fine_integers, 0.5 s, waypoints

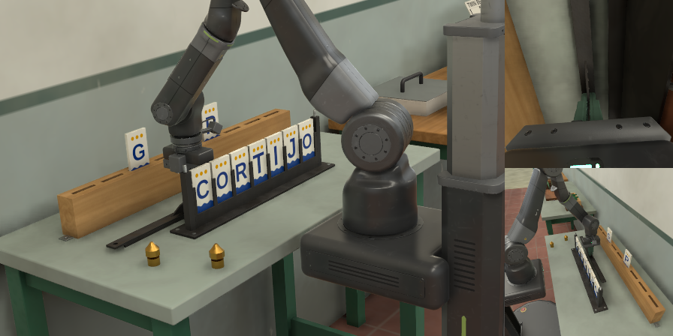R 490 76 27, 0 0 -100, -100 -1 0, 3. Base. Camera -732 1320 671, 61 -73 -32, -78 -62 -7
49008,7628,2704,22304,-22118,-47,329,0,0,0

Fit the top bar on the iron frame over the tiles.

47679,5090,12512,22312,-22126,-41,5,-19,19,1
